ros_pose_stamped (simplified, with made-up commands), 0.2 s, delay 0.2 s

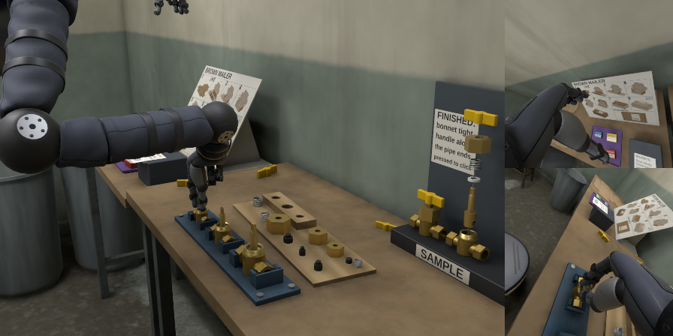R 222 -403 56, 4 4 -100, 69 72 5, 6, tips 15 35 124, 24 54 125, 6 57 126, -10 42 58, -21 41 53. L 580 -94 427, 0 0 -100, -100 0 0, 96, tips 15 12 123, 21 -106 124, 4 -106 125, -13 -107 122, -28 -104 102. Base. Camera -624 -1000 448, 83 47 -30, 48 -88 -3
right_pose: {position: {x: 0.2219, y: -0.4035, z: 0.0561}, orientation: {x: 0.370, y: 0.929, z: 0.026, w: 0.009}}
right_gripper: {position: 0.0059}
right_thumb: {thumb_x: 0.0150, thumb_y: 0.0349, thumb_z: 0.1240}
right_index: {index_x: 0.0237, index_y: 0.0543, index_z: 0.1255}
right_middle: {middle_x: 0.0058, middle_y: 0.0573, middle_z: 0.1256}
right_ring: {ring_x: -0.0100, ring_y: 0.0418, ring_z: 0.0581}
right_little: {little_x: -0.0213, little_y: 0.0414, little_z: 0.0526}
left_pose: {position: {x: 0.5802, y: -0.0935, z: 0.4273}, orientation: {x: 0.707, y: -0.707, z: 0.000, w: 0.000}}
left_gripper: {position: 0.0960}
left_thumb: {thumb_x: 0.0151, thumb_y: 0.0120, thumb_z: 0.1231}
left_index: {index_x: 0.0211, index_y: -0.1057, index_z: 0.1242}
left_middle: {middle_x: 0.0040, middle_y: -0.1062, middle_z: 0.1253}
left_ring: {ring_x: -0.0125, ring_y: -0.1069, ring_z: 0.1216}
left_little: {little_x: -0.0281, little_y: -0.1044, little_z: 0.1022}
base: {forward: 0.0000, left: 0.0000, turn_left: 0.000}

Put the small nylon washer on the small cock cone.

right_pose: {position: {x: 0.2220, y: -0.4035, z: 0.0562}, orientation: {x: 0.370, y: 0.929, z: 0.026, w: 0.010}}
right_gripper: {position: 0.0092}
right_thumb: {thumb_x: 0.0148, thumb_y: 0.0325, thumb_z: 0.1241}
right_index: {index_x: 0.0240, index_y: 0.0568, index_z: 0.1254}
right_middle: {middle_x: 0.0058, middle_y: 0.0599, middle_z: 0.1256}
right_ring: {ring_x: -0.0100, ring_y: 0.0419, ring_z: 0.0580}
right_little: {little_x: -0.0209, little_y: 0.0414, little_z: 0.0527}
left_pose: {position: {x: 0.5803, y: -0.0935, z: 0.4273}, orientation: {x: 0.707, y: -0.707, z: 0.000, w: 0.000}}
